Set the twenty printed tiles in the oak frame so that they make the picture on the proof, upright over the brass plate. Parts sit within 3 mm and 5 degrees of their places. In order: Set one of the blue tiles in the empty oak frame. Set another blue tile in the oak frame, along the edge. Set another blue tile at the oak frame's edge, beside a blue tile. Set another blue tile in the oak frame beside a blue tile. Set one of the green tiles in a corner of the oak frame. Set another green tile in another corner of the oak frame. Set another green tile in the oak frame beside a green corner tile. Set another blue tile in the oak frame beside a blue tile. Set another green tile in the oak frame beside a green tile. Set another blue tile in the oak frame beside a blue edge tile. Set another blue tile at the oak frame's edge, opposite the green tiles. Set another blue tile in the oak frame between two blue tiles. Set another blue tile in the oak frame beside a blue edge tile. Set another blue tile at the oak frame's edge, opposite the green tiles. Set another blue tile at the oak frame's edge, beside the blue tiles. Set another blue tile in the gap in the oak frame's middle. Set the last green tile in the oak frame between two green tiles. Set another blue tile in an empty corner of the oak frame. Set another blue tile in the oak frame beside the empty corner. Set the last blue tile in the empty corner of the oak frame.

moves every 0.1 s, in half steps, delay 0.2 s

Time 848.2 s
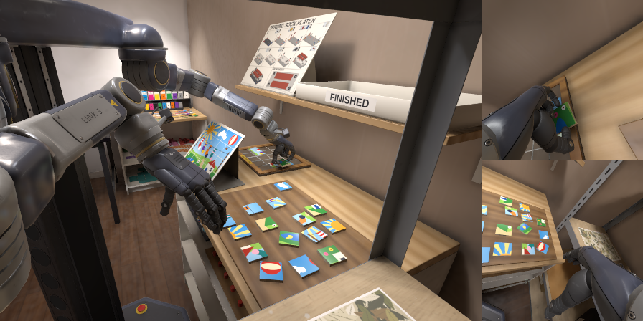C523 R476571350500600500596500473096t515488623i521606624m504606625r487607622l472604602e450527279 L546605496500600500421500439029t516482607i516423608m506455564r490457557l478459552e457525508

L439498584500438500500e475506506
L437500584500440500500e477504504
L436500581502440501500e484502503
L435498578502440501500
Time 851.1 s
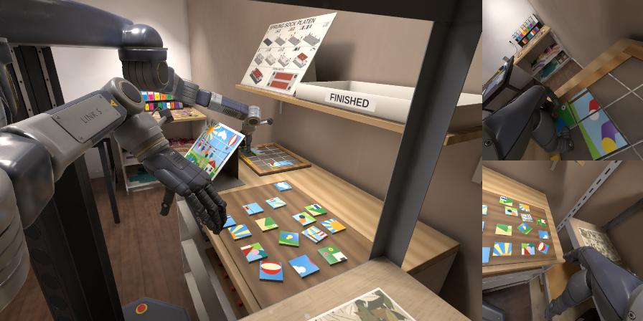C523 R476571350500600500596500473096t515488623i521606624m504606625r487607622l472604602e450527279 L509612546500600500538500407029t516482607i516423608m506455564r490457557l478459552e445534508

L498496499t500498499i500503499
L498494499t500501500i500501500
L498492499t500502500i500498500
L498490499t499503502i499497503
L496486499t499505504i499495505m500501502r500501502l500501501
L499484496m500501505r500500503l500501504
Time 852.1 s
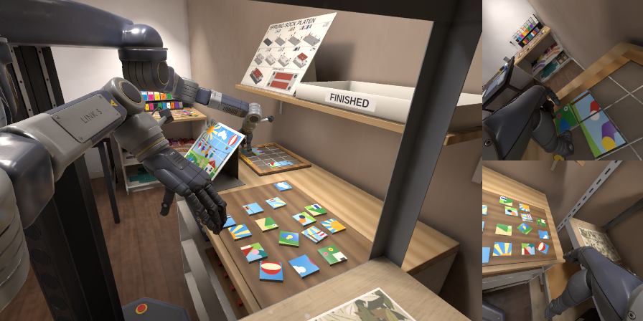C523 R476571350500600500596500473096t515488623i521606624m504606625r487607622l472604602e450527279 L510608544500600500537500407036t515488611i515418613m506456569r490458560l478460555e445533509

L567496416500512500500r500500502e557504483
L571498405500514500500m500500501l501500502e564506477
L569498398500516500500e565506473
L568498395500518500500r500501501e565506468
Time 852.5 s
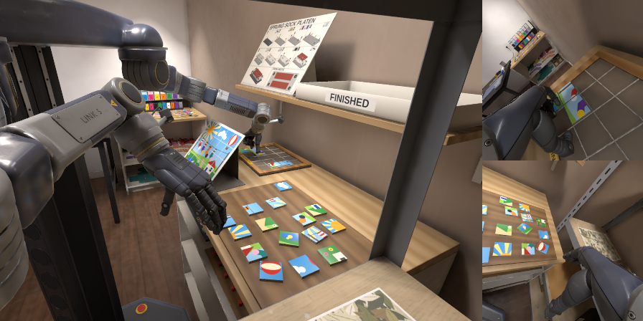C523 R476571350500600500596500473096t515488623i521606624m504606625r487607622l472604602e450527279 L522606530500600500530500405037t516489612i515418613m506456574r490458563l478460557e455532507

L565498394500518500500l500500501e564506464
L559498392501518498500r500501501e564506460
L556498388500520500500l500501501e561506456
L552498387498522499500r500501501e560502454
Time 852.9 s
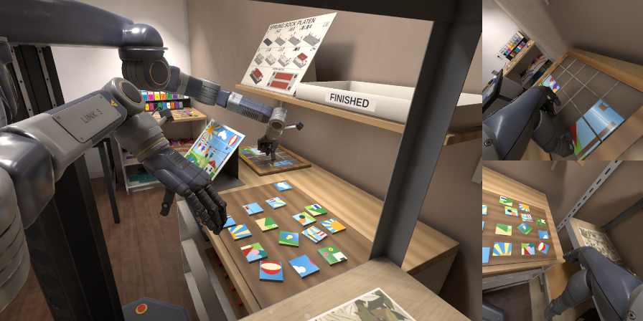C523 R476571350500600500596500473096t515488623i521606624m504606625r487607622l472604602e450527279 L537606507499600500517500402037t516489612i515418613m506456574r490459565l478460558e469533500

L546498385498522499500
L543498384500524500500l501500500
L539498382500526500500
L535498381501526498500e551498438
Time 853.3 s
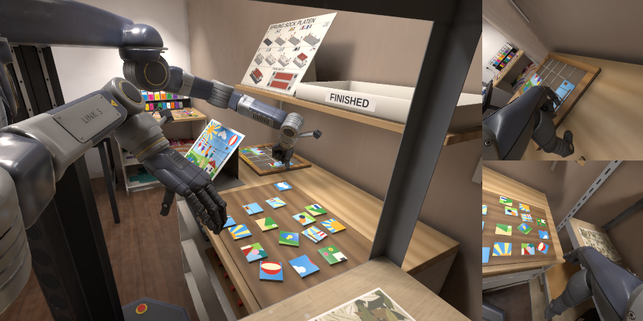C523 R476571350500600500596500473096t515488623i521606624m504606625r487607622l472604602e450527279 L549606482500600500501500400037t516489612i515418613m506456574r490460566l478461559e482534490

L530498379501526498500e548496434
L526498377498528499500e542500432
L519498377498532499500e537498433
L513498377500532500500
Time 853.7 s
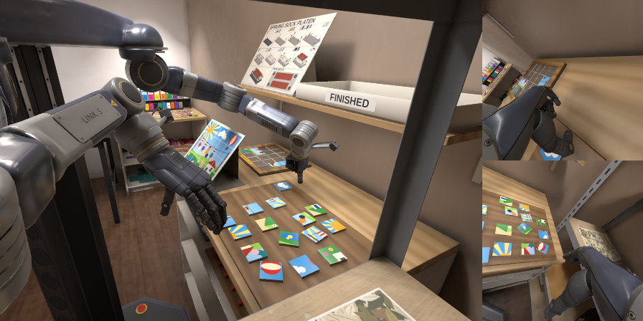C523 R476571350500600500596500473096t515488623i521606624m504606625r487607622l472604602e450527279 L558606456500600501482501402037t516489612i515418613m506456574r490460566l479461559e493534476

L509498378500534500500
L505498376498536499500
L501498375498536499500e520496428
L495498375500538500500e519492426
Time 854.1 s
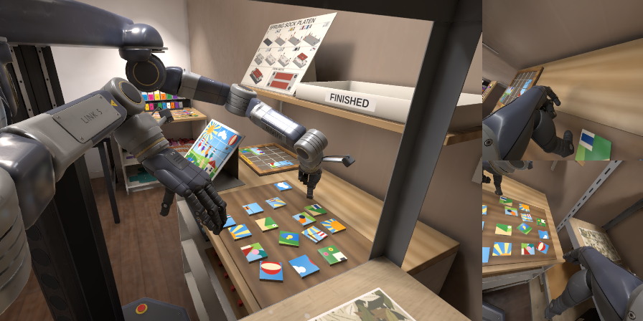C523 R476571350500600500596500473096t515488623i521606624m504606625r487607622l472604602e450527279 L562606428499600500458500409037t516489612i515418613m506456574r490460566l479461559e500535461

L492498376501540498500e511496429
L487498378498542499500e508498433
L483498377498546499500e503498435
L479498382500546500500e500498436
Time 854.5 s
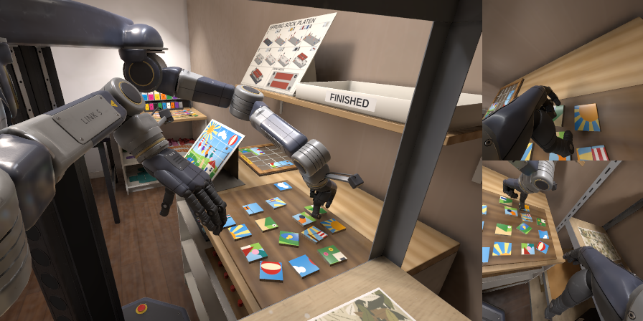C523 R476571350500600500596500473096t515488623i521606624m504606625r487607622l472604602e450527279 L561606400500600501433500426037t516489612i515418613m506456574r490460566l479461559e504534445

L478498396500542500500e497500445
L482498417498536499500e496500458
L486500444498526499500e498496471
L491500467498516499500
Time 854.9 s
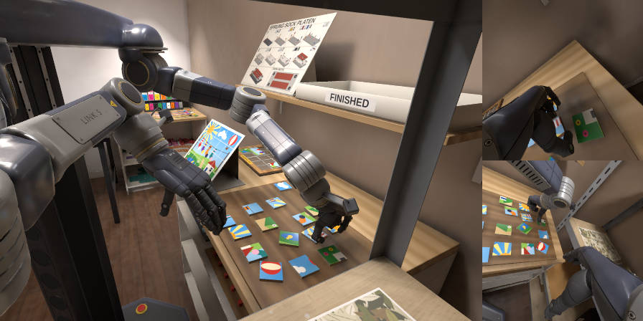C523 R476571350500600500596500473096t515488623i521606624m504606625r487607622l472604602e450527279 L557606374499600501412500452037t516489612i515418613m506456574r490460566l479461559e504533431

L495500485498508499500
L497502497
L499504502
hold
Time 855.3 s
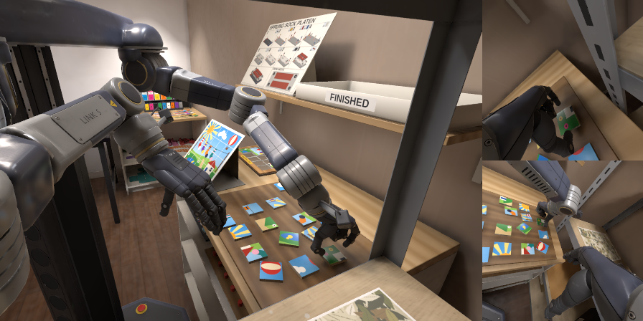C523 R476571350500600500596500473096t515488623i521606624m504606625r487607622l472604602e450527279 L556606365500600500406500465037t516489612i515418613m506456574r490460566l479461559e504533427

hold
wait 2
L497500503
L498500506
hold
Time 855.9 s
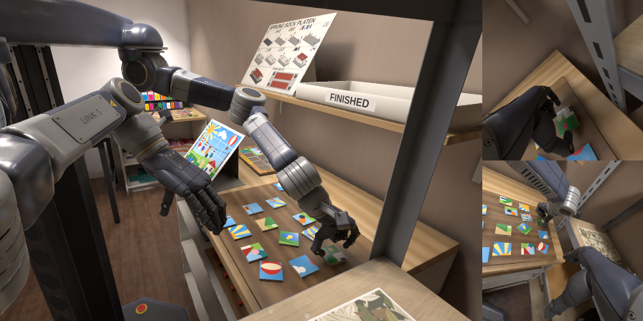C523 R476571350500600500596500473096t515488623i521606624m504606625r487607622l472604602e450527279 L556607365500600500406500465037t516489612i515418613m506456574r490460566l479461559e504533427

hold
hold
L499508502
L499516504500498500500
L499518504
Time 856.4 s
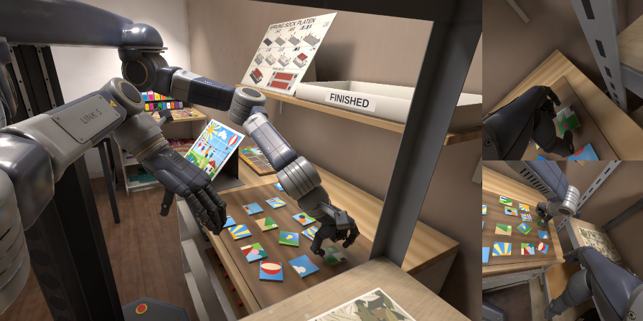C523 R476571350500600500596500473096t515488623i521606624m504606625r487607622l472604602e450527279 L556607365500600500406500465037t516489612i515418613m506456574r490460566l479461559e504533427

L499516502
L499510502
L497506501
hold
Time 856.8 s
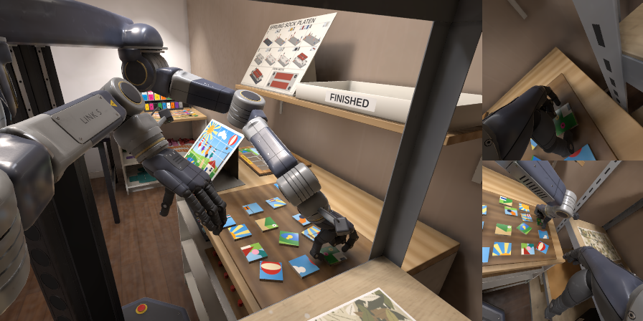C523 R476571350500600500596500473096t515488623i521606624m504606625r487607622l472604602e450527279 L556611366500600500407500464037t516489612i515418613m506456574r490460566l479461559e503535427

hold
Lt499500500i500501500
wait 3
Lt501497496i501504495
Lt501495495i501505495
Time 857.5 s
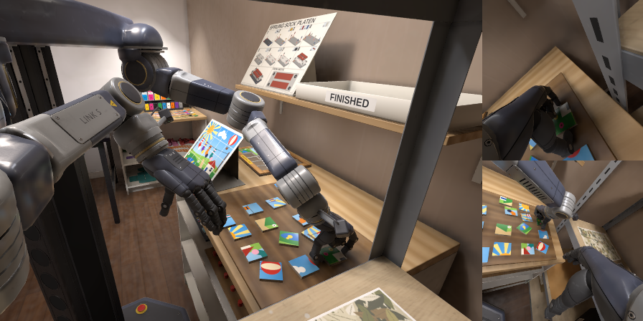C523 R476571350500600500596500473096t515488623i521606624m504606625r487607622l472604602e450527279 L556612366500600500407500464036t515488612i515418613m506456574r490460566l479461559e503536426

Li501504496
Lt501495498i501504499
Lt500499500i500501500
Lt500498500i500503499m500500499r500500499l500500499
Lt500497500i500504499m500500497r500500497l500500497
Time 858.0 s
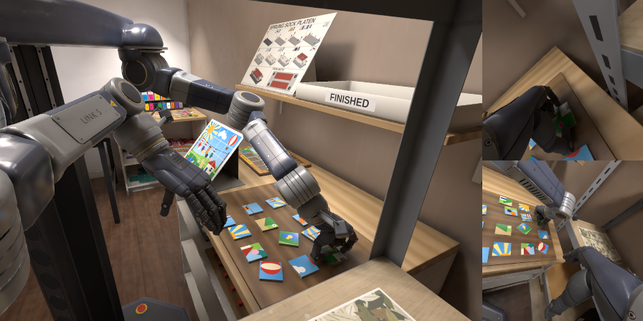C523 R476571350500600500596500473096t515488623i521606624m504606625r487607622l472604602e450527279 L556612366500600500407500464029t516483607i516423608m506456574r490460566l479461559e503536426

L499496502t501495499i501506499
L499490502t500495499m500500497r500500497
L497478501m500500497r500500497l501499498
L497470503m500500497l501499498
L496474518500494500500m500500497r500500497l501499498
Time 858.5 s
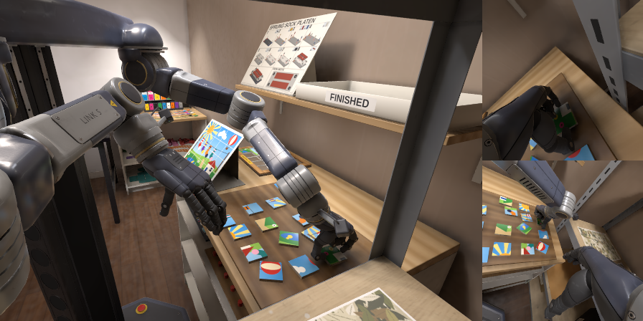C523 R476571350500600500596500473096t515488623i521606624m504606625r487607622l472604602e450527279 L556611366500600500407500464029t516483607i516424608m506456571r490460563l479461557e503536426

L491484535500488500500m500500497l500500498e506490524
L487492559500480500500e506496536
L483494581500472500500m500500497r500499498l500499498e503500555
L478496601500466500500e499506568
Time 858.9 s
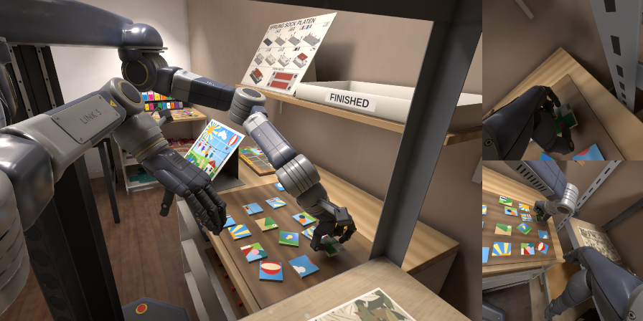C523 R476571350500600500596500473096t515488623i521606624m504606625r487607622l472604602e450527279 L555607369500600500408500460029t516483607i516424608m506456567r490460560l479460554e504533430

L474496612500460500500e494508574
L472498617500458500500m500499500r500499499e489508577
L474498618502458501500e483510577
L476498619502458501500e479506575
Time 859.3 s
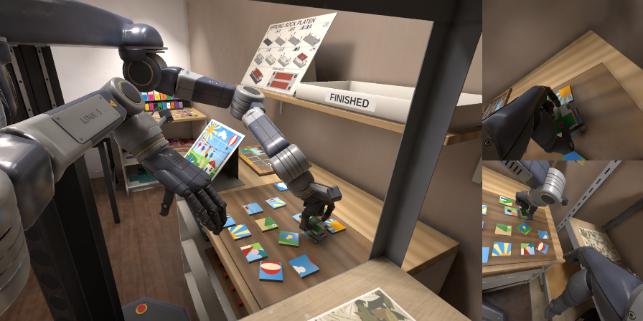C523 R476571350500600500596500473096t515488623i521606624m504606625r487607622l472604602e450527279 L551606390500600500421500438029t516483607i516424608m506456564r490459558l479459552e504534446

L474498618501460503500e475504574
L474500618499460502500e469506572
L474500616500458500500e466506570
L474498616502458501500e463504565
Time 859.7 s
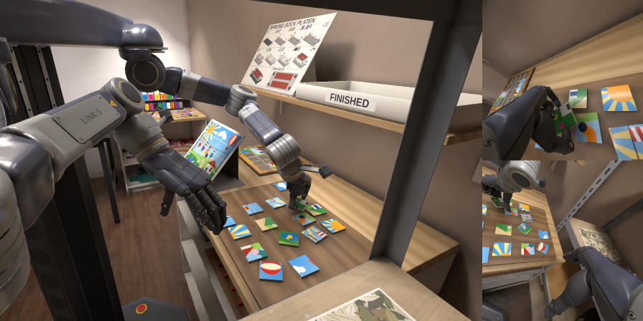C523 R476571350500600500596500473096t515488623i521606624m504606625r487607622l472604602e450527279 L545605417500600500444500417029t516483607i516424608m506455565r490458557l479459552e499535463

L474498616502458501500e458506561
L474498616502460501500e455504560
L474500616500460500500e454500556
L474500616500458500500e454500549
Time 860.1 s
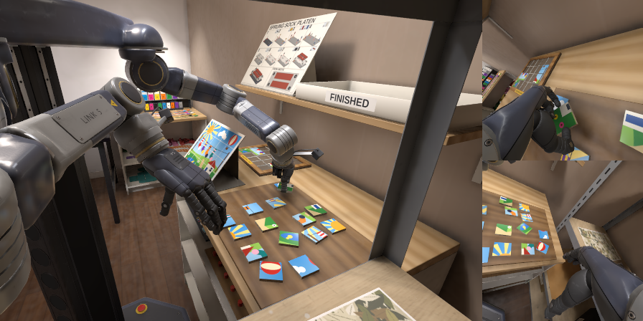C523 R476571350500600500596500473096t515488623i521606624m504606625r487607622l472604602e450527279 L540606443500600500474500403029t516483607i516424608m506455565r490458557l479459552e490537479

L474498616502458501500e454500545
L473498616502460501500e456498539
L475498614500460500500e457496535
L479500599500464500500e465498526
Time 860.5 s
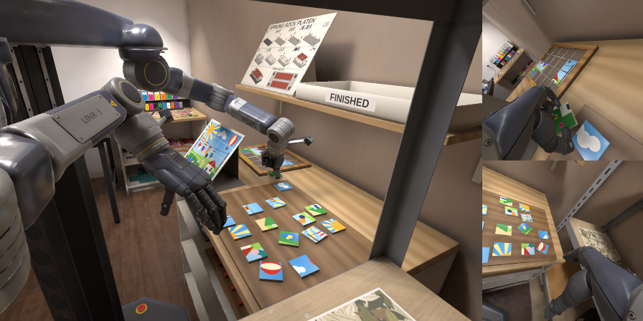C523 R476571350500600500596500473096t515488623i521606624m504606625r487607622l472604602e450527279 L535606469500600500505500400029t516483607i516424608m506455565r490458557l479459552e479537491

L481500580502472501500e475500516
L486500557502480501500e486498510
L489500534500486500500
L494502517
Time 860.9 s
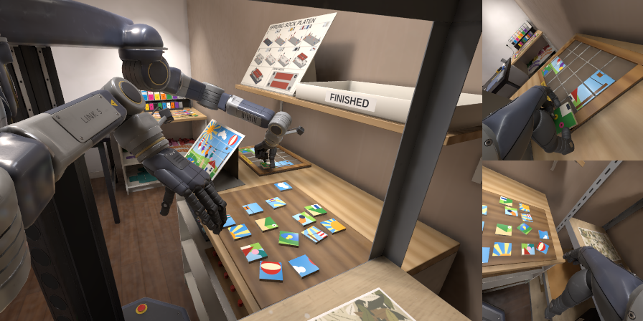C523 R476571350500600500596500473096t515488623i521606624m504606625r487607622l472604602e450527279 L530606491500600500532500405029t516483607i516424608m506455565r490458557l479459552e471536498

L497506503
L498504499503500499500
hold
hold
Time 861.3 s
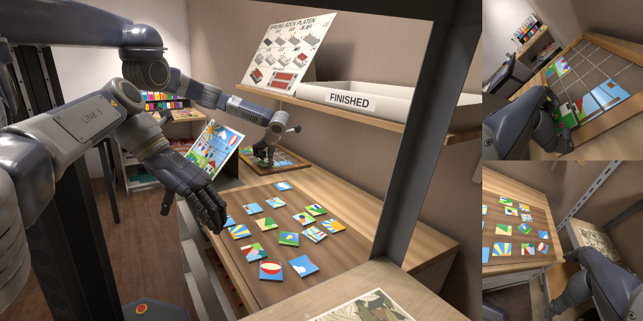C523 R476571350500600500596500473096t515488623i521606624m504606625r487607622l472604602e450527279 L529607496500600499538500407029t516483607i516424608m506455565r490458557l479459552e469537499

hold
hold
L497498497
L498498495
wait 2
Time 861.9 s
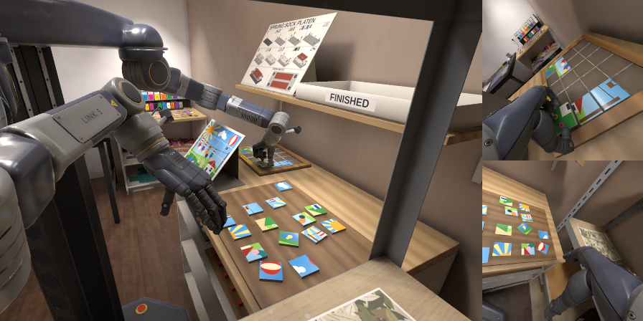C523 R476571350500600500596500473096t515488623i521606624m504606625r487607622l472604602e450527279 L529608496500600500538500407029t516483607i516424608m506455565r490458557l479459552e469537498

hold
L497504501
L497510501
L497512501
L498510499
